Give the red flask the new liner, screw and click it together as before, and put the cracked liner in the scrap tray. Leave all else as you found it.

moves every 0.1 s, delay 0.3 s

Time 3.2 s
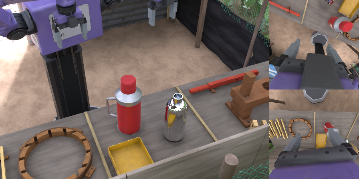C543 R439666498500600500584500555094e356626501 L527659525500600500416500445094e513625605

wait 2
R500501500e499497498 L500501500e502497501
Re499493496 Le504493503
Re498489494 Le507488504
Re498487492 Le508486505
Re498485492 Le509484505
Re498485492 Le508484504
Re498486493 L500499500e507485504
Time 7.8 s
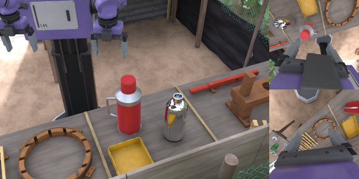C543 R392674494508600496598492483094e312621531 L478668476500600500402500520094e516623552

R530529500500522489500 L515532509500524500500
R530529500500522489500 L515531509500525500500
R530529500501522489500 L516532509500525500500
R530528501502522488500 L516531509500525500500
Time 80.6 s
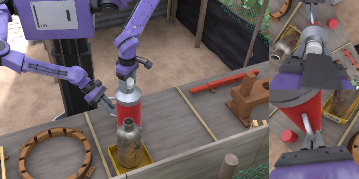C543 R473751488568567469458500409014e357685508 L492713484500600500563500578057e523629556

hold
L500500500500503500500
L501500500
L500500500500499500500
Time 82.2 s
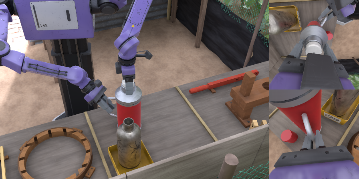C543 R473751488568567469458500409014e357685508 L491713484500600500465500594072e514618555

L500499500500427500500
L500500500500427500500
L501500500500427500500
L500500499500427500500
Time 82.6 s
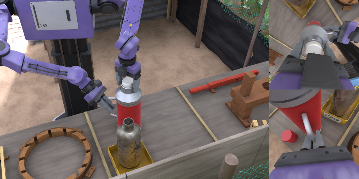C543 R473751488568567469458500409014e357685508 L491713484500600500408500539072e502611553

L500500499500427500500
L500500499500426500500e462492491
L500500500500426500500
L500500500499426500500
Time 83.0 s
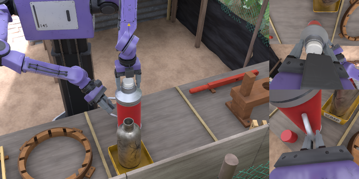C543 R473751488567567469458500409014e357685508 L492713484500600500408500460072e489606550

L500500500500427500500
L501500500500427500500
L501500500500427500500
L501500500500428500500
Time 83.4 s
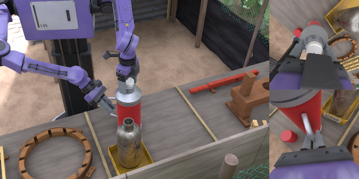C543 R473751488567567469458500409014e357685508 L491713484500600500467500406072e476605547

L500500500500436500500
L500500500500446500500
L500499500500462500500
L500500500500475500500
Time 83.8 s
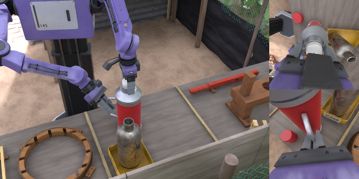C543 R473751488567567469458500409014e357685508 L492713484500600500544500410072e465606544

L500500500500487500500
hold
hold
hold
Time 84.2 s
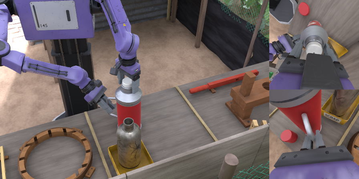C543 R473751488567567469458500409014e357685508 L492713484500600500573500431072e460607543

L500500500500500500460
L500500500500500500460
L500500500500500500460
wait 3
L499500500500500500490
L499500500500500500490
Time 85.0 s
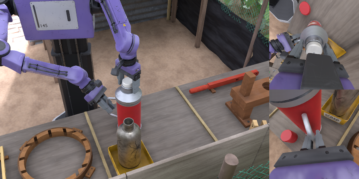C543 R473751488567567469458500409014e357685508 L492713484500600500574500433064e460607543

L499500500500500500490
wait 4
L500500500500508500500
L500500500500519500500
L500500500500534500500
L500500500500546500500
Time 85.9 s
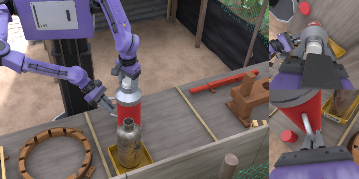C543 R473751488567567469458500409014e357685508 L492713484500600500574500433057e460607543

L499500501500556500500
L499500501500564500500e533494509
L499500501500568500500
L499500501500571501500
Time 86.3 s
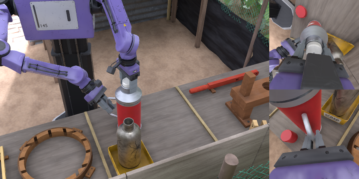C543 R473751488567567469458500409014e357685508 L492713484500600500544500410057e466606544

L500500501500571501500
L499500501500571501500
L499500501500571501500
R500500500 L499500501501572501500
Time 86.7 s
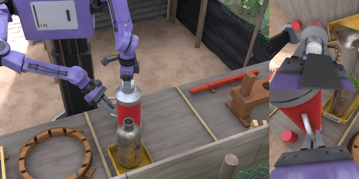C543 R473751488568567469459500409014e357685508 L492713484501600500472500404057e477604547

L500501501501572500500e543510509
L500501501501572500500
L500501501500571500500
L500501501500571500500
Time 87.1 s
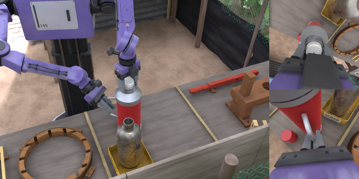C543 R473751488568567469459500409014e357685508 L492713484500600500412500453057e489606550

L500501501501571500500
L500501501501571500500
L500501501501571500500e539524507
L500501501500570500500
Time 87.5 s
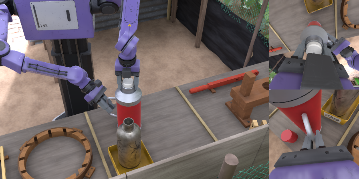C543 R473751488568567469459500409014e357685508 L492713484500600500404500529057e502611553

L500501501500565501500
L500501501500558501500
L500500501500549500500
L500500501500541500500
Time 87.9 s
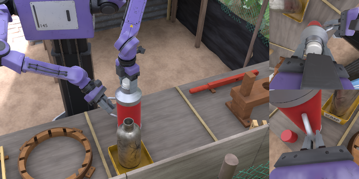C543 R473751488568567469459500409014e357685508 L492714484501600500453500588057e513618554

L500500500500533500500
L501500500500528500500e512513502
L501500500500523500500
L500500500500520500500
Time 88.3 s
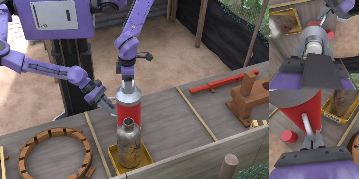C543 R473751488568567469458500409014e357685508 L491714484500600500505500600057e518623555

L500500501500515500500
L499500501500510500500
L499500501500507500500
L499500501500506500500
